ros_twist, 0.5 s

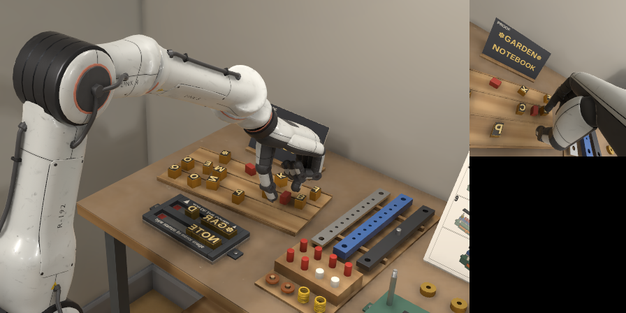R 683 1 64, 2 -2 -100, 96 -28 2, 21, tips 21 37 176, 21 97 178, 9 61 105, -14 57 93, -30 56 84. Base. Camera -347 -662 870, 68 52 -52, 62 -78 3

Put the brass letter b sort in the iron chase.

twist: {linear: {x: 0.040, y: -0.019, z: -0.005}, angular: {x: -0.01, y: 0.00, z: 0.62}}
gripper: {position: 0.020}
thumb: {thumb_x: 0.000, thumb_y: 0.000, thumb_z: 0.000}
index: {index_x: 0.000, index_y: 0.000, index_z: 0.000}
middle: {middle_x: 0.000, middle_y: 0.000, middle_z: 0.000}
ring: {ring_x: 0.000, ring_y: 0.000, ring_z: 0.000}
little: {little_x: 0.000, little_y: 0.000, little_z: 0.000}
cmd_vel: {linear: {x: 0.000, y: 0.000}, angular: {z: 0.000}}
